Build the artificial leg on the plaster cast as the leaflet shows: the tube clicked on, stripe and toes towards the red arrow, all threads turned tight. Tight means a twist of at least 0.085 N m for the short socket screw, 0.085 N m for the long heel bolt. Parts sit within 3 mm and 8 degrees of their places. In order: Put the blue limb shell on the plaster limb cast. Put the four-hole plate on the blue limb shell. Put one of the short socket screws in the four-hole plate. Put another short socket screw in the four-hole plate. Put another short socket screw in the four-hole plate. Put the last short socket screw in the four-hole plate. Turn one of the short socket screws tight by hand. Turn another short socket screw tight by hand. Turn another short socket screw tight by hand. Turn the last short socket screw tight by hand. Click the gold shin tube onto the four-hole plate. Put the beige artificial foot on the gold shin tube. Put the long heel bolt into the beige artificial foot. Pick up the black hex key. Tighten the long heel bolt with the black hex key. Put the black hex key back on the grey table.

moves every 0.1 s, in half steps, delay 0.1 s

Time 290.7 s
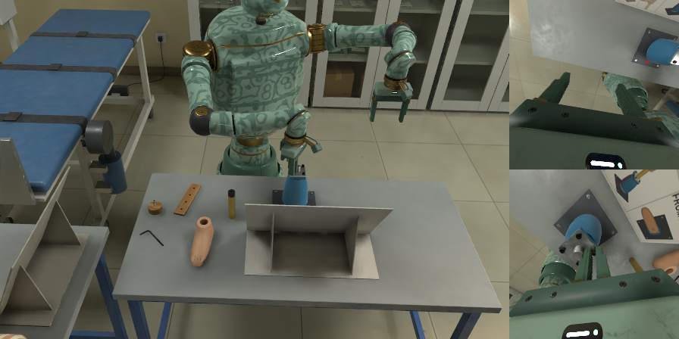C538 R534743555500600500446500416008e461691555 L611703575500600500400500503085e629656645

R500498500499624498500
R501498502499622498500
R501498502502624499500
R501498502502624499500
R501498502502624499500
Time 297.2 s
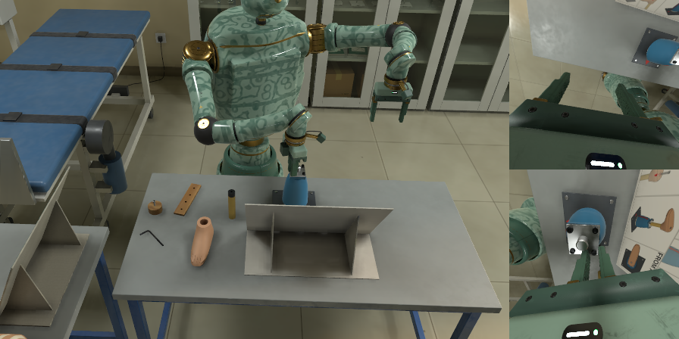C538 R534743555499600500528500404017e464703559 L611703575500600500400500503085e629656645

hold
hold
R500498500500506500500
R500498500500532500500
R500498500500560500500
R500498500500588500500
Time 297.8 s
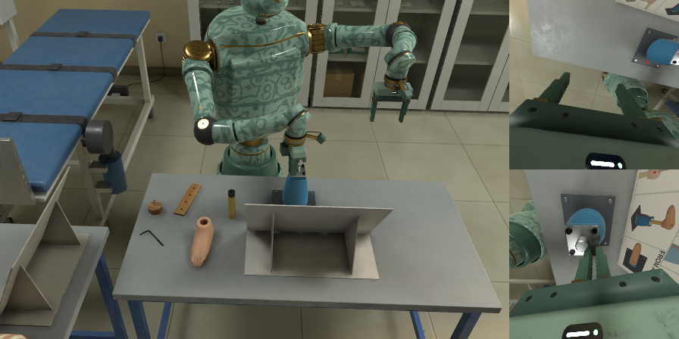C538 R534743555500600500519500402008e463703559 L611703575500600500400500503085e629656645

R500498500499606498500
R500498500499616498500
R500496500502616499500
R500496500502616499500e497476492
R500496500500616500500
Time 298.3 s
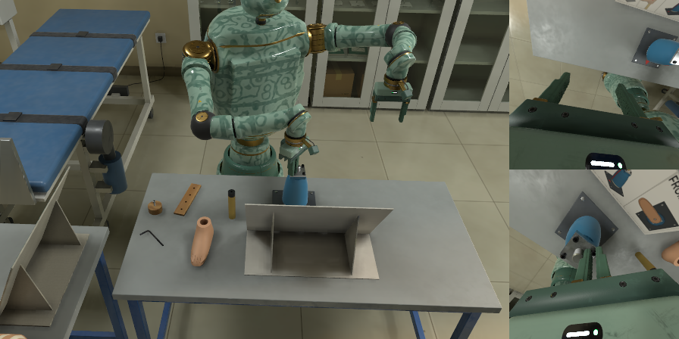C538 R534743554500600500433500426008e462696556 L611703575500600500400500503085e629656645

R498496501500616500500
R498496501499616498500
R501498502499616498500
R500496500500616500500
R500496500502616499500
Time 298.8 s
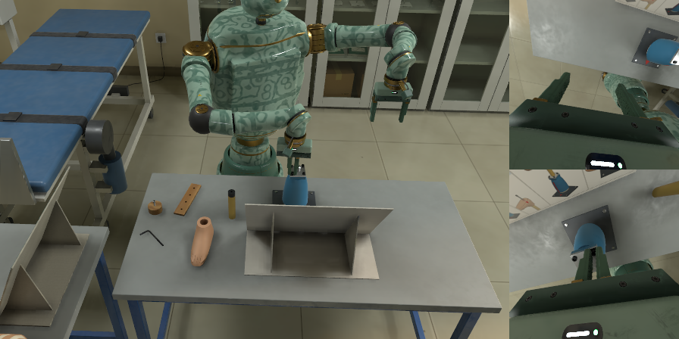C538 R534743555500600499402500521008e461689554 L611703575500600500400500503085e629656645

R500496500501616497500
R500496500500618500500
R500496500500618500500
R500496500500616500500e502478499
R500496500501616497500
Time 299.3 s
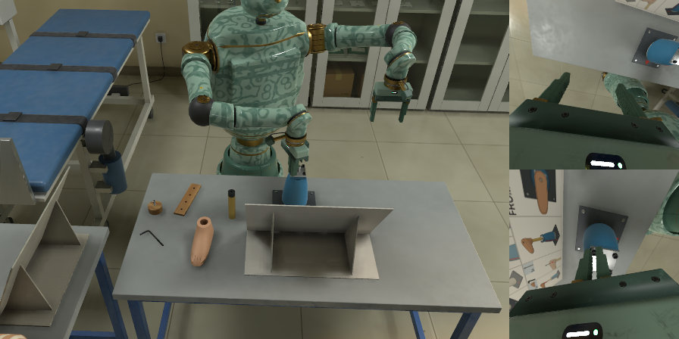C538 R534743555499600500470500595008e462680553 L611703575500600500400500503085e629656645

R500498500501616497500
R501496502502616499500
R501496502502616499500
R501496502502616499500
R501496502502616499500
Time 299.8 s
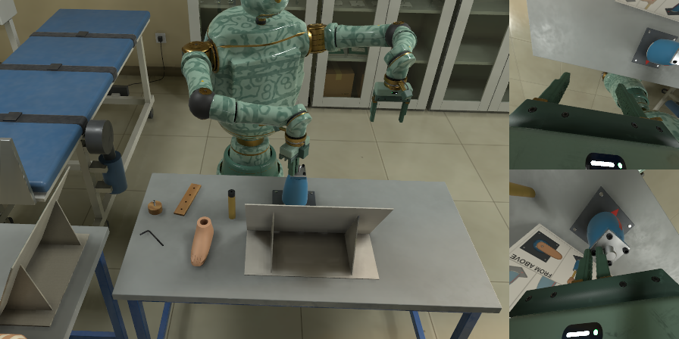C538 R534743554500600500568500574008e462674553 L611703575500600500400500503085e629656645

R501496502502614499500
R501496502501600497500
R501496502501580497510
R500496500502548499508
R500498500500518500500
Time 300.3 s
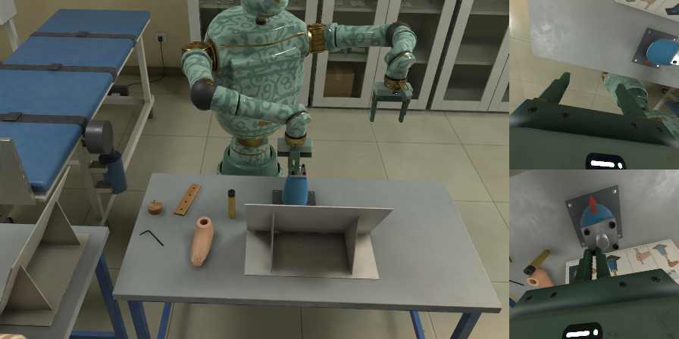C538 R534743555500600500600500490013e464667554 L611703575500600500400500503085e629656645

hold
R499496503500496500500
R499482503500486500500
R498466501500470500500
R498466501500434500500
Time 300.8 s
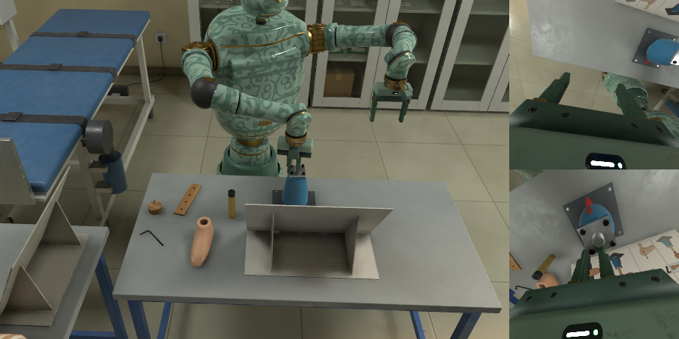C538 R534741555500600500599500486016e464665554 L611703575500600500400500503085e629656645

R498476501498402501500
R498490501498384501500
R498496501498380501500
R498500501498380501500
R498500501498380501500
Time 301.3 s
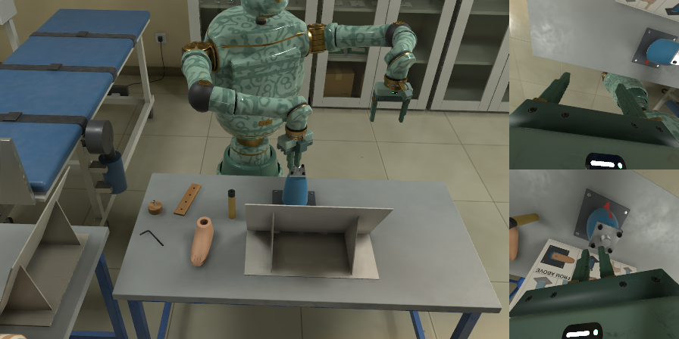C538 R534736555500600500577500564016e462669553 L611703575500600500400500503085e629656645

R498502501498380501500
R500500500498380501500
R500500500498380501500
R498500501498380501500
R498500501498380501500
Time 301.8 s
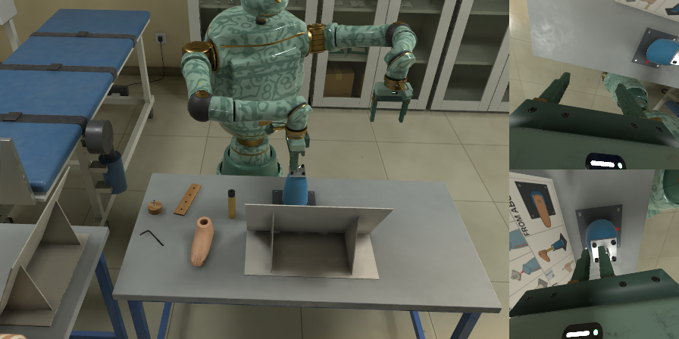C538 R534736554500600500479500598016e461678553 L611703575500600500400500503085e629656645

R498500501500380500500
R498500501500380500500e503540505
R498500501498380501500
R499500503498380501500
R501500502498380501500
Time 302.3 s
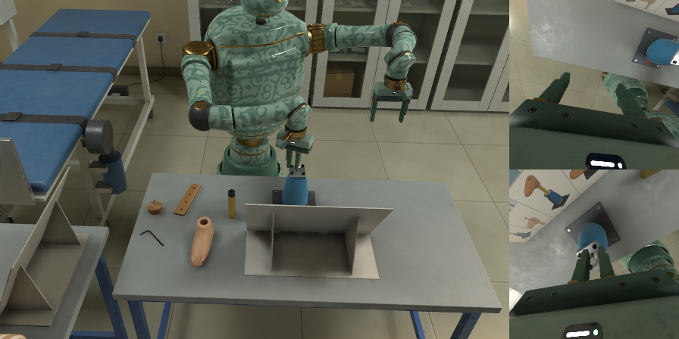C538 R534736554500600500404500527016e461687554 L611703575500600500400500503085e629656645

R501500502500380500500
R498500501500380500500
R498500501500380500500e505540511
R498500501499380498500
R499500503500380500500
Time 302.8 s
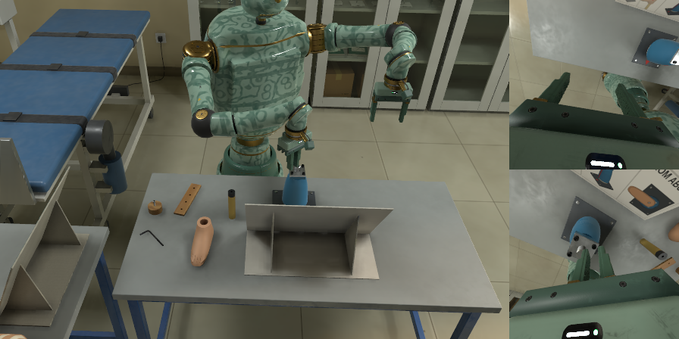C538 R534736554500600500431500427016e463695556 L611703575500600500400500503085e629656645

R499500503498382501500
R500500500498396501500e506516508
R500500500500418500500
R500498500500452500500
R499500503
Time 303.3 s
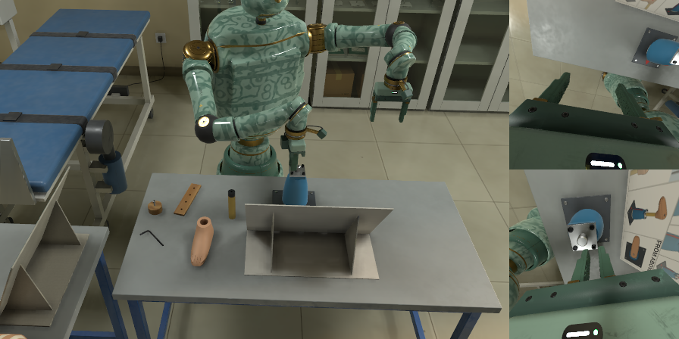C538 R534736554500600500520500402016e464701559 L611703575500600500400500503085e629656645

hold
hold
R498512501
R498524501
R498532501
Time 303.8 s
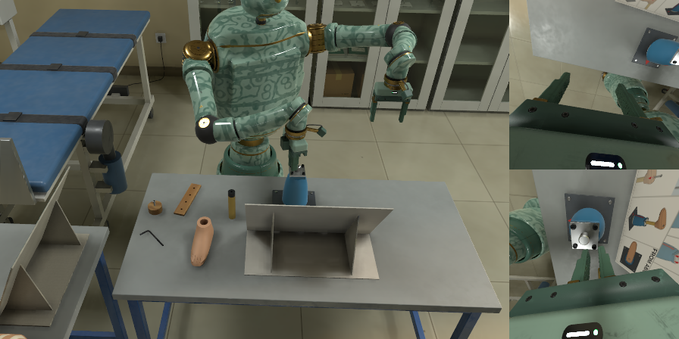C538 R534737555500600500527500404016e465703559 L611703575500600500400500503085e629656645

R500528500
R498518501
R498506501500500500483
hold
hold
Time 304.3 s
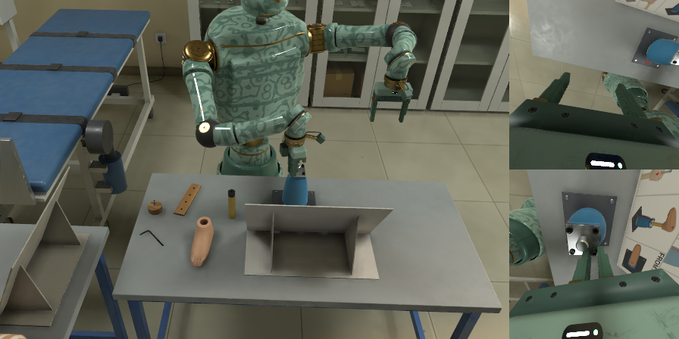C538 R534743555500600500527500404009e464707561 L611703575500600500400500503085e629656645

hold
R500498500499504498500
R500498500499530498500
R500498500500560500500
R500498500500590500500
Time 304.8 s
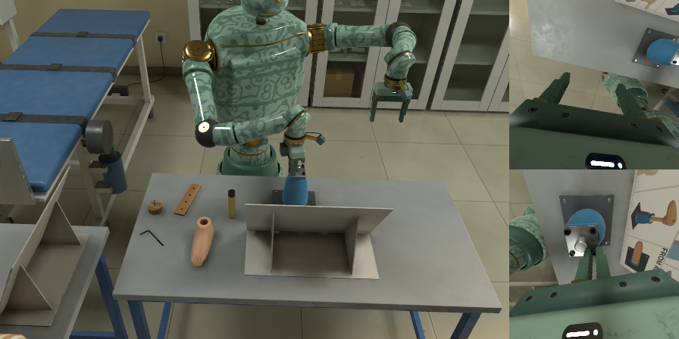C538 R534743554500600500513500401008e464707561 L611703575500600500400500503085e629656645

R498498501500608500500
R498498501500614500500e492474488
R500498500500616500500
R500496500500616500500
R500496500500616500500
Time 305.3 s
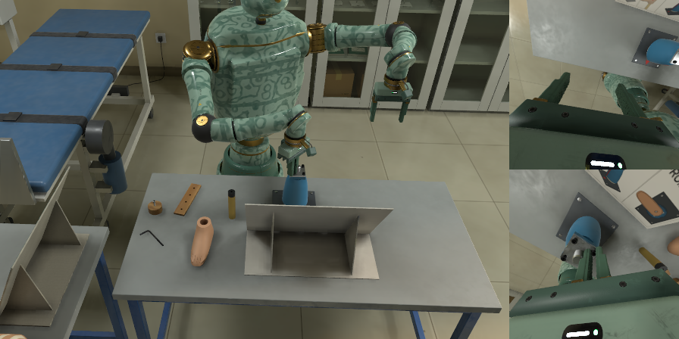C538 R534743555500600500425500433008e462700558 L611703575500600500400500503085e629656645

R500496500499616498500
R500496500499616498500e497476492
R500496500500616500500
R500498500500616500500
R500496500500616500500
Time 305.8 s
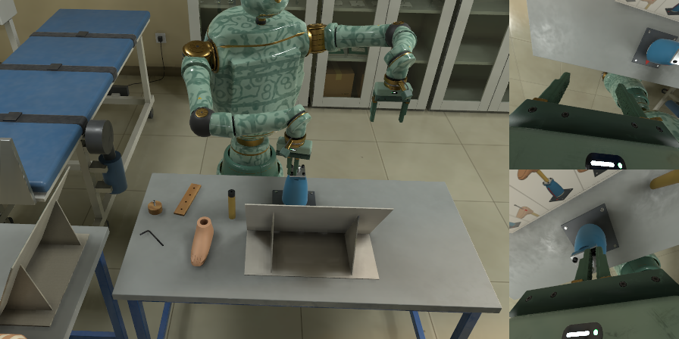C538 R534743555499600500405500531008e461693555 L611703575500600500400500503085e629656645

R500496500499616498500
R500496500501616497500
R500496500501616497500
R500496500502616499500e501476497
R500496500500618500500
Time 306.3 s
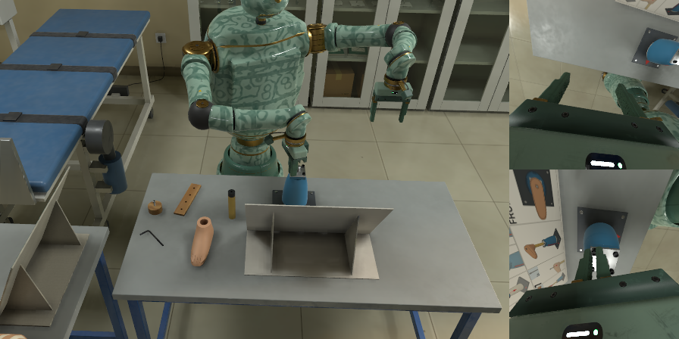C538 R534743555500600500480500598008e461685554 L611703575500600500400500503085e629656645

R500496500500618500500
R498496501502616499500
R498498501502616499500
R501498502502616499500
R501496502502616499500
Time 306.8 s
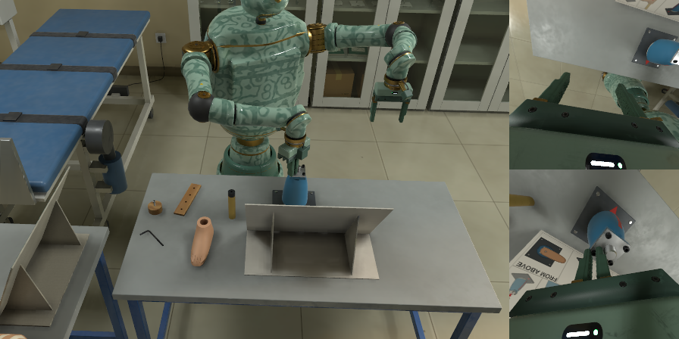C538 R534743554500600500575500566008e461678553 L611703575500600500400500503085e629656645

R501496502502614499500
R501496502502600499500
R501496502499580498510
R500496500499546498508
hold
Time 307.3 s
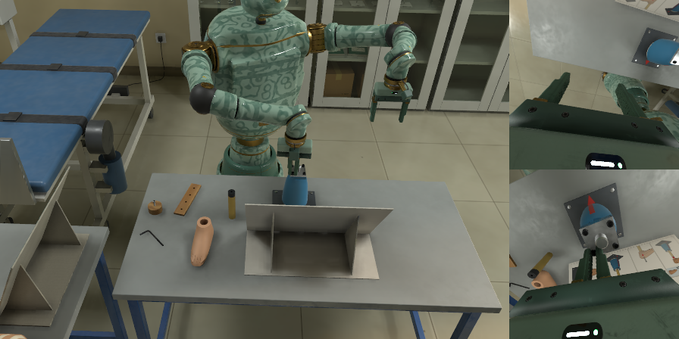C538 R534743555500600500599500485018e463670553 L611703575500600500400500503085e629656645

R498498501502502499500
R498496501500498500500
R499482503500488500500
R499468503500470500500
R498466501500434500500
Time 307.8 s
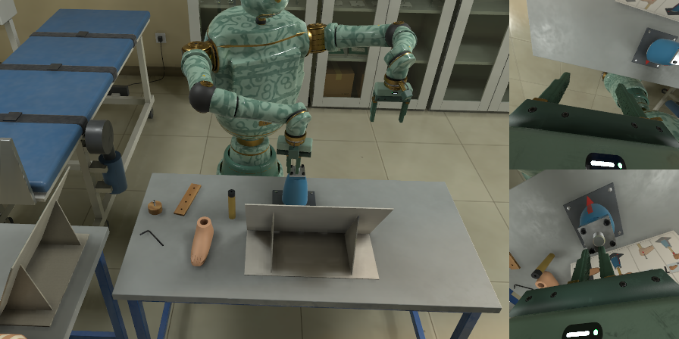C538 R534741555500600500599500488016e463669553 L611703575500600500400500503085e629656645

R498476501498402501500
R498488501498384501500e493532497
R498496501498380501500e496540498
R498500501498380501500
R498502501498380501500
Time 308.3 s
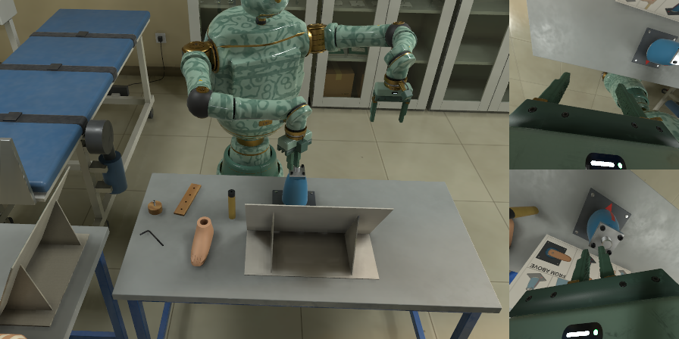C538 R534736555500600500570500572016e461673553 L611703575500600500400500503085e629656645

R498502501498380501500
R500500500498380501500
R500500500498380501500
R498500501498380501500
R498500501498380501500e503538505
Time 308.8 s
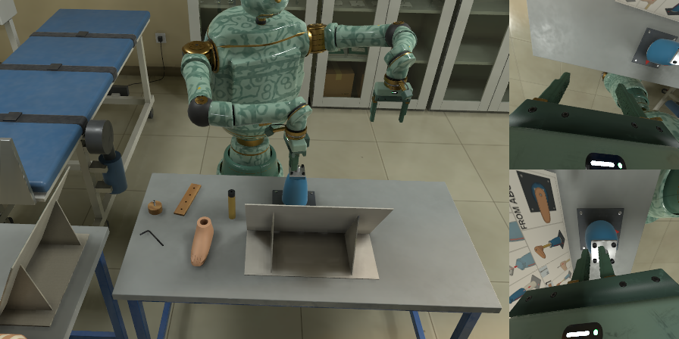C538 R534737554500600500469500595016e461682553 L611703575500600500400500503085e629656645

R498500501498380501500
R498500501498380501500
R499500503500380500500
R499500503500380500500
R501500502498380501500e507538510
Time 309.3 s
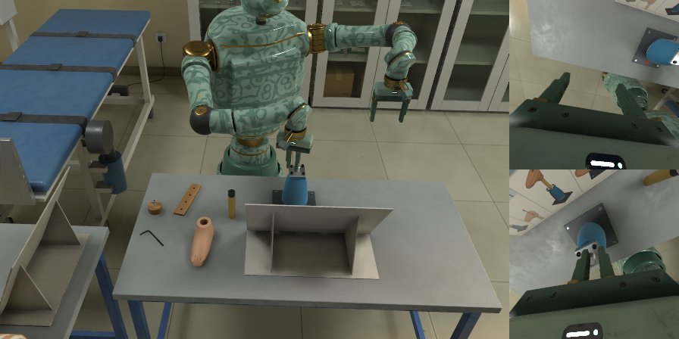C538 R534737555500600500401500517016e461690555 L611703575500600500400500503085e629656645

R500500500498378501500
R498500501500380500500
R498500501500380500500
R499500503500380500500
R499500503500380500500e507520510
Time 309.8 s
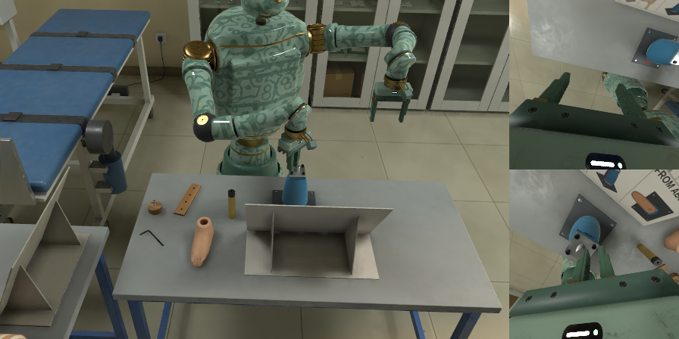C538 R534737554500600500439500421016e463699557 L611703575500600500400500503085e629656645

R500500500500382500500e502508503
R500498500499396498500
R498500501500418500500e500500500
R499498503500452500500
R500498500
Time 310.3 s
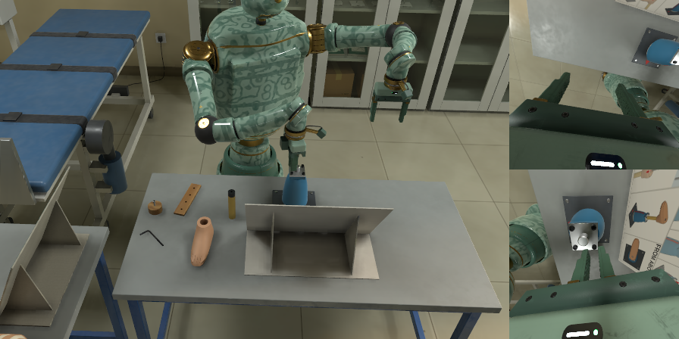C538 R534737554500600500524500403016e464702559 L611703575500600500400500503085e629656645

hold
hold
R498512501500500500500
R498524501
R498530501
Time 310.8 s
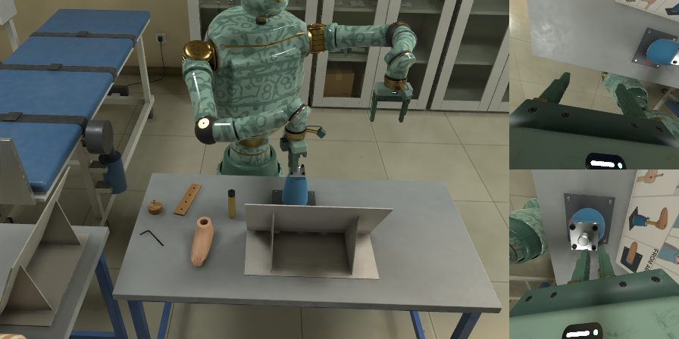C538 R534738554500600500527500404016e464703559 L611703575500600500400500503085e629656645

R500528500
R498518501
R498506501498500501483
hold
hold
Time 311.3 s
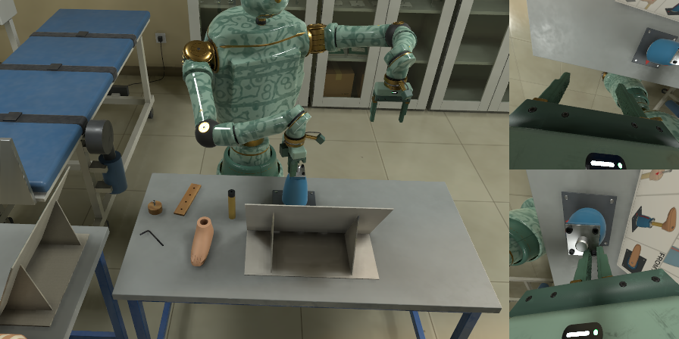C538 R534743555500600500527500404008e464707561 L611703575500600500400500503085e629656645

hold
R500498500500504500500
R500498500499530498500
R498498501499560498500
R498498501500588500500
R500498500500606500500
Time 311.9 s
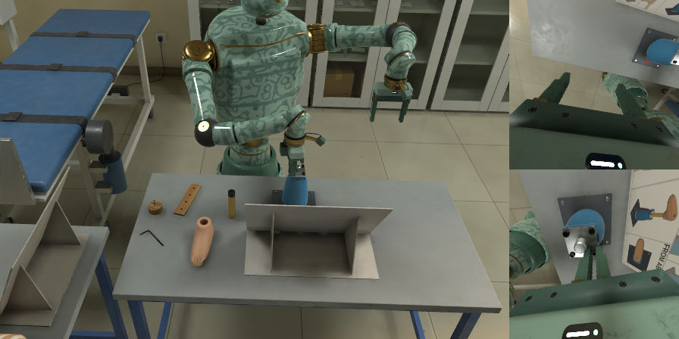C538 R534743554500600500506500400008e463706560 L611703575500600500400500503085e629656645

R500498500500616500500
R500498500499616498500
R500496500499616498500e494476492
R500496500500616500500
R500496500500616500500
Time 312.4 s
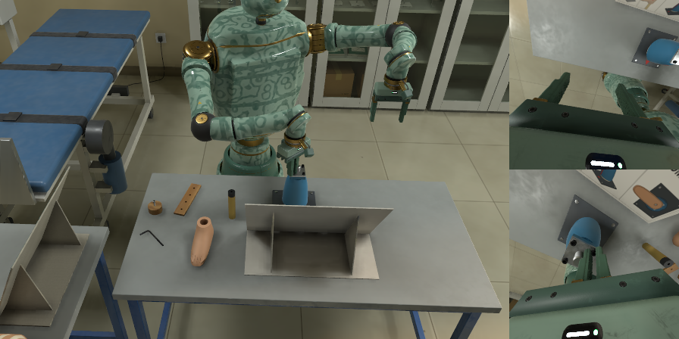C538 R534743555500600500419500441008e462698557 L611703575500600500400500503085e629656645

R500496500500616500500
R500496500499616498500
R500496500499616498500
R500496500499618498500
R500496500500618500500e499478496
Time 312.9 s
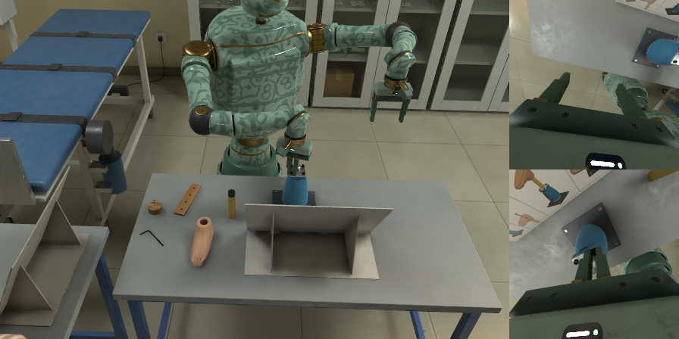C538 R534743555500600500409500541008e461690555 L611703575500600500400500503085e629656645

R500496500502616499500
R500498500501616497500
R500496500499616498500
R500496500500616500500
R502496499502616499500
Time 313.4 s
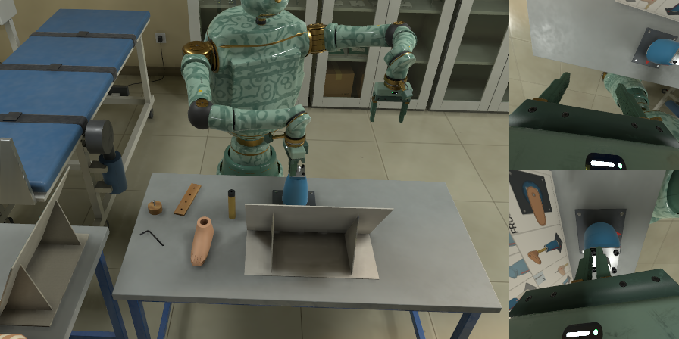C538 R534744555500600500490500600008e461683553 L611703575500600500400500503085e629656645

R502496499502618499500
R500496500499616498500
R500496500499616498500
R500496500499616498500
R500496500502614499500
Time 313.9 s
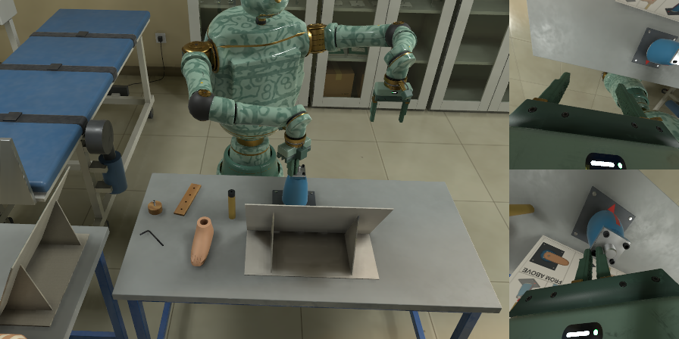C538 R534744555500600500581500558008e462675553 L611703575500600500400500503085e629656645

R501496502501600497500
R503496501499580498510
R500498500499546498508
R500498500502518499500
hold
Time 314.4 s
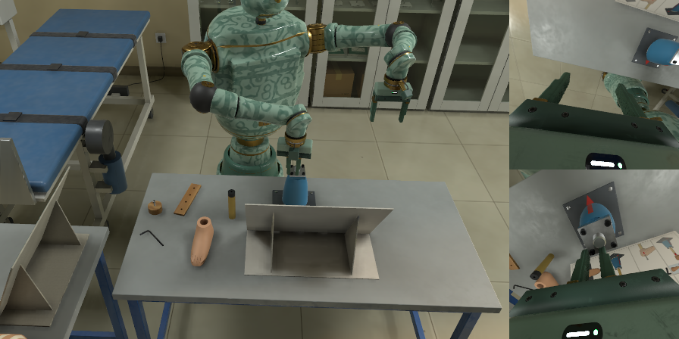C538 R534743555500600500599500484016e463669553 L611703575500600500400500503085e629656645

R498496501500498500500
R499482503498486501500
R501466502500470500500
R501466502500434500500
R498476501498402501500
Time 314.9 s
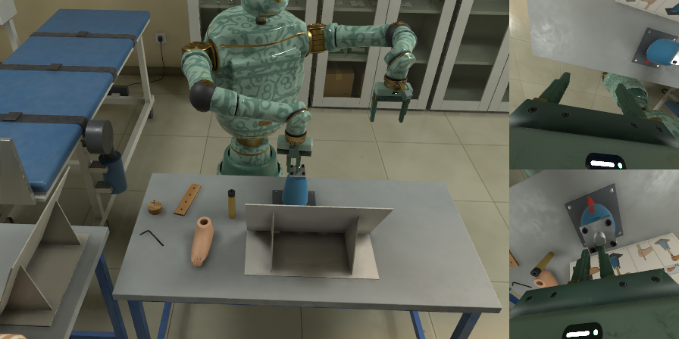C538 R534740555500600500600500492016e463668553 L611703575500600500400500503085e629656645

R498488501498384501500
R498496501498380501500
R498500501500380500500
R498500501500380500500e497542499
R498500501498380501500
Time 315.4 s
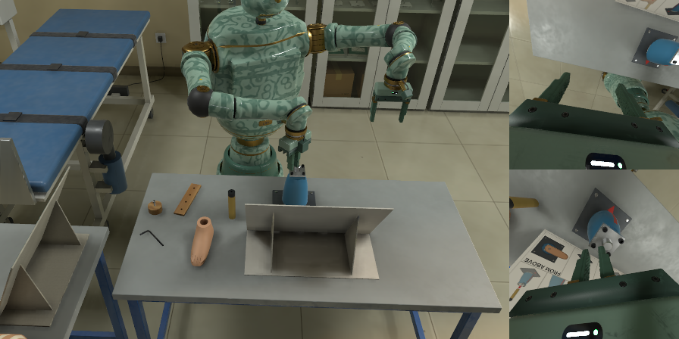C538 R534737555500600500561500579016e461674553 L611703575500600500400500503085e629656645

R498502501498380501500
R498500501498380501500
R498500501498380501500
R498500501498380501500
R500500500500380500500
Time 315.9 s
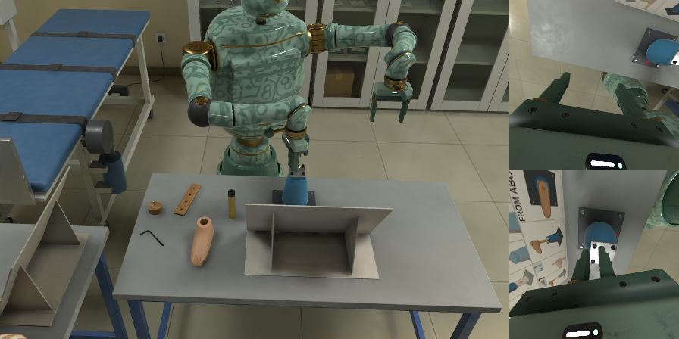C538 R534737555500600500458500591016e461683553 L611703575500600500400500503085e629656645

R500500500500380500500e503538508
R499500503498380501500
R499500503498380501500
R499500503500380500500
R498500501500380500500e505538511
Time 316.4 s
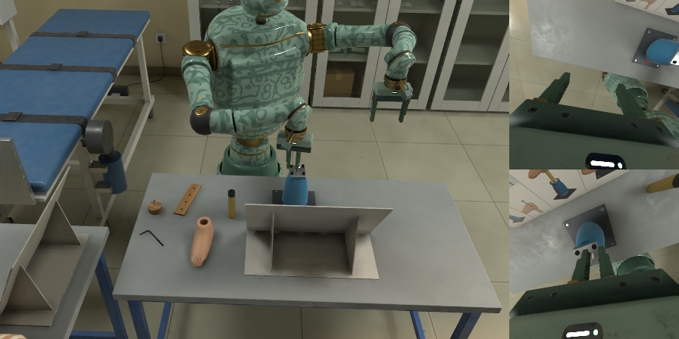C538 R534737555500600500400500506016e462691555 L611703575500600500400500503085e629656645

R498500501499380498500
R498500501500380500500
R500500500498380501500
R500500500498380501500
R499500503500384500500e502514503
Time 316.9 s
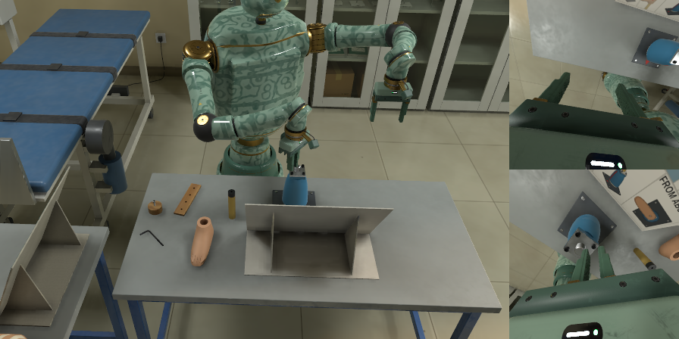C538 R534737554500600500449500414016e464700558 L611703575500600500400500503085e629656645

R499500503500396500500e500504500
R498500501500418500500
R500498500500452500500
R500500500500482500500
hold
